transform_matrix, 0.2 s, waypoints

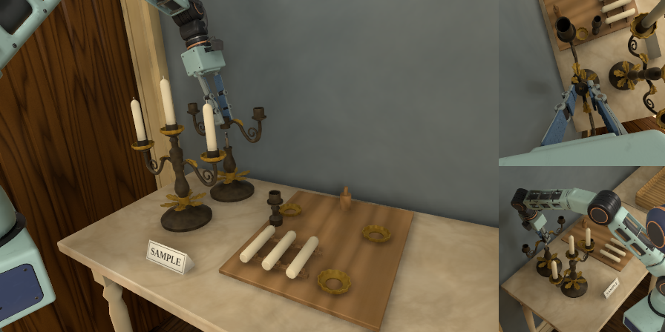R 611 184 233, 6 -29 -96, -98 -21 0, 27. Camera 74 -523 428, 61 70 -37, 73 -68 -8
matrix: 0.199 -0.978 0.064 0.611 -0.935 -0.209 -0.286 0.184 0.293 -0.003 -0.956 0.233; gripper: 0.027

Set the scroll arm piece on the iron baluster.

matrix: 0.199 -0.978 0.064 0.611 -0.935 -0.209 -0.288 0.183 0.295 -0.003 -0.956 0.219; gripper: 0.000
